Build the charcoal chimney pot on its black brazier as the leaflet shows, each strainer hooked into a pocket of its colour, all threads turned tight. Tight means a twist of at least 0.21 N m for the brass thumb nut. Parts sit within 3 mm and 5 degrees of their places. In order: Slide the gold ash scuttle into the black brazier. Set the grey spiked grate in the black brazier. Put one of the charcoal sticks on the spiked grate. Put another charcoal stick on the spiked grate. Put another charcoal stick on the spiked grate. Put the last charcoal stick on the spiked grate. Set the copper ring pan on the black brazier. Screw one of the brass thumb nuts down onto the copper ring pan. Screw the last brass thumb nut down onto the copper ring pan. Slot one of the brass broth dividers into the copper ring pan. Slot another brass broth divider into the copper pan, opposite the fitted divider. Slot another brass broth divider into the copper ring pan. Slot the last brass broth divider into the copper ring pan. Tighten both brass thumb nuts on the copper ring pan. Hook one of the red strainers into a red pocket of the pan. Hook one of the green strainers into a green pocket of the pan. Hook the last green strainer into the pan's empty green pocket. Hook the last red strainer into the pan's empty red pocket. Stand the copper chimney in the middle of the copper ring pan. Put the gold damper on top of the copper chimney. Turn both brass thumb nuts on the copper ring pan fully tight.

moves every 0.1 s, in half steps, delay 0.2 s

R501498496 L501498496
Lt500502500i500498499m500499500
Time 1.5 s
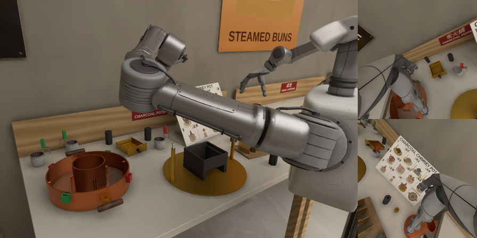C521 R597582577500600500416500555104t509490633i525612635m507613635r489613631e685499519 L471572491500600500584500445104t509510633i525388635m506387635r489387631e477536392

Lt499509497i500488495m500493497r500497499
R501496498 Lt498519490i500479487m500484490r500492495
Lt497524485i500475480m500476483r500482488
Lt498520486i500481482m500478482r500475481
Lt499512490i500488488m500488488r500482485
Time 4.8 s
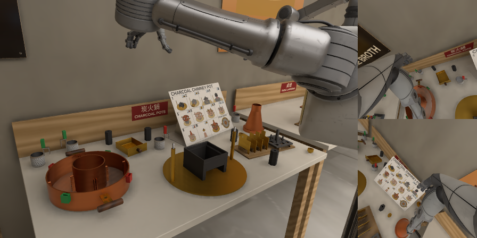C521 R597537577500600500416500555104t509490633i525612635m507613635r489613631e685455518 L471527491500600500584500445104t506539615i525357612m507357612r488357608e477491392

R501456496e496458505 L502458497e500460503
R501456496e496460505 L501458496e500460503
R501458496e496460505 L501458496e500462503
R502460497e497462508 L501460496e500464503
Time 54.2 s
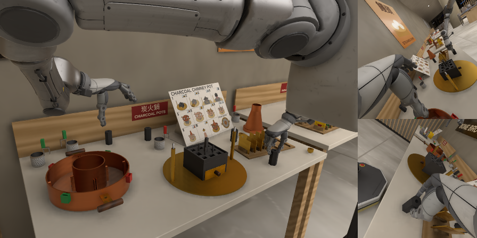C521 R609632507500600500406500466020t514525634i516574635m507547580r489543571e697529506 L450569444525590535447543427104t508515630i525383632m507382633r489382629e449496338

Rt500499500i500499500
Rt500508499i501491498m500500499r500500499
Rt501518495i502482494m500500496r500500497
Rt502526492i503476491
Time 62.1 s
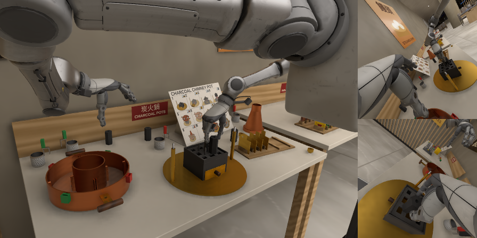C521 R535609486500600499418499443029t513519634i516582635m507546577r489544568e631531527 L450569444525590535447543427104t508515630i525383632m507382633r489382629e449496338

Rm500500501
R503486500500502500500
R503464500
R510446513500510500500
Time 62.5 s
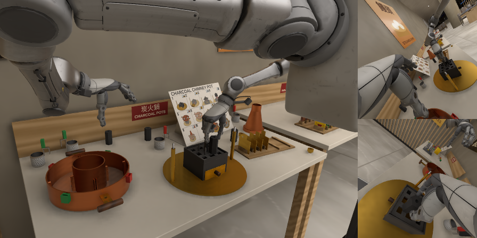C521 R535609486500600499417499444029t514520634i516582635m506547579r489543571e631531527 L450569444525590535447543427104t508515630i525383632m507382633r489382629e449496338

R523440538500524500500
R535448563500534500500
R544466577500538500500
R548482585500540500500e563464504
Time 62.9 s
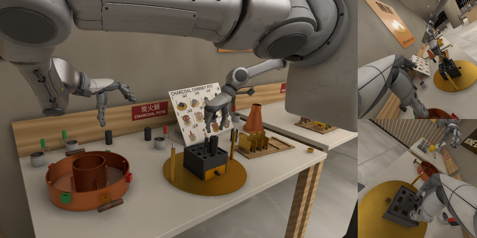C521 R538599492500600500411500454029t514520634i516582635m506547580r489543571e635523529 L450569444525590535447543427104t508515630i525383632m507382633r489382629e449496338

R550492589500540500500e561470500
R548498591500538500500e558474497
R548500588500538500500e551484494
R545500578501536498500e541488494
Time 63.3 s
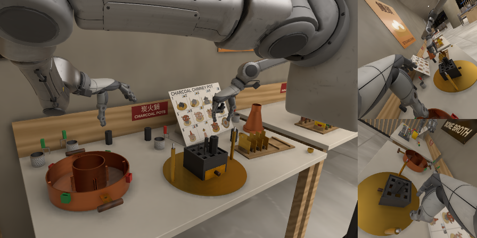C521 R546595508499600500403499478029t514520634i516582635m506547580r489543571e649514530 L450569444525590535447543427104t508515630i525383632m507382633r489382629e449496338

R536500564501528498500e545532484
R528498552500524500500e555588469
R531500552500524500500e556620455
R538500568503530500500e547632443
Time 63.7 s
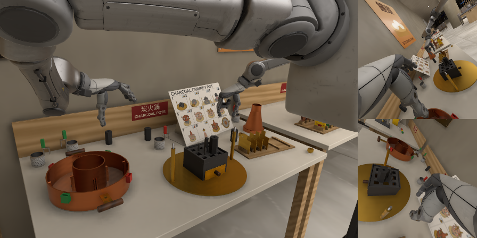C521 R555595526500600499400500504029t514520634i516582635m506547580r489543571e660514528 L450569444525590535447543427104t508515630i525383632m507382633r489382629e449496338

R544502583503536500500e533632435
R548506588501538498500e515620435
R550512589501540498500e498604440
R548524585503540500500e485592445
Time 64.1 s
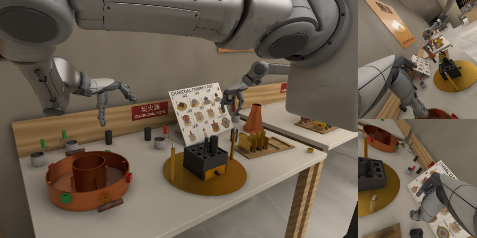C521 R563595541500600499404500527029t514520634i516582635m506547580r489543571e671540517 L450569444525590535447543427104t508515630i525383632m507382633r489382629e449496338

R544536580503540500500e474584449
R539552571501540498500e459582448
R533566559502538497500e451578446
R522570537504532498500e449568448
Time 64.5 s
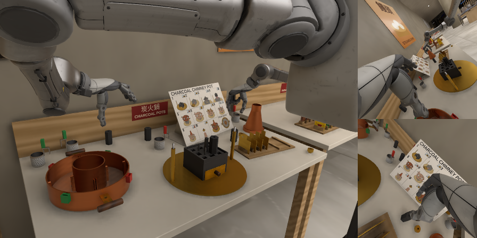C521 R573601560499600499416500554029t514520634i516582635m506547580r489543571e669559505 L450569444525590535447543427104t508515630i525383632m507382633r489382629e449496338

R509566517503524500500e456554456
R502548504503512500500e471534472
R498528499
R498514499
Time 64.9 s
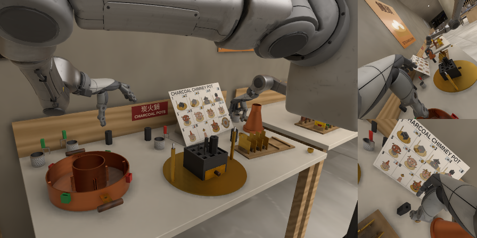C521 R577616567499600498429501571029t514520634i516582635m506547580r489543571e661573494 L450569444525590535447543427104t508515630i525383632m507382633r489382629e449496338

R500506500
R500502497
R500500497
hold
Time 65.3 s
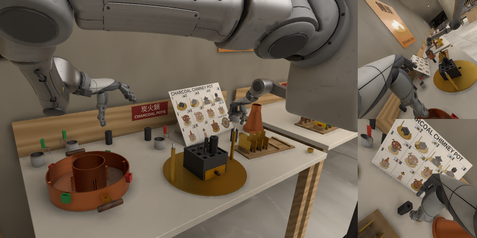C521 R577618567500600499429500571029t514520634i516582635m506547580r489543571e659575492 L450569444525590535447543427104t508515630i525383632m507382633r489382629e449496338

hold
R501518498
R500540500
R500548500501500498500
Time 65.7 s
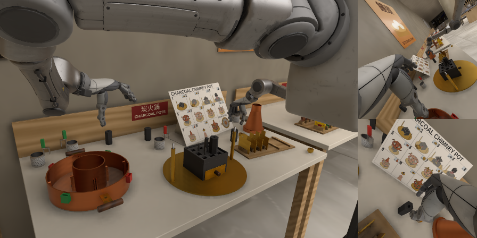C521 R576619567500600500429500571029t514520634i516582635m506547580r489543571e659576492 L450569444525590535447543427104t508515630i525383632m507382633r489382629e449496338

R501546498
R501540498
R503532500
R503518500
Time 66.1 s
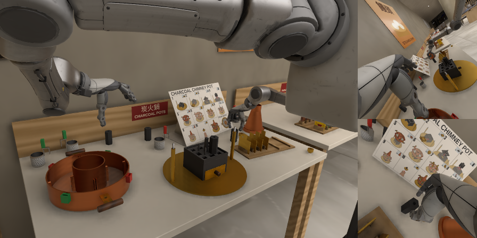C521 R576629567501600500429501570029t514520634i516582635m506547580r489543571e657578490 L450569444525590535447543427104t508515630i525383632m507382633r489382629e449496338

hold
R501498498
hold
hold
hold
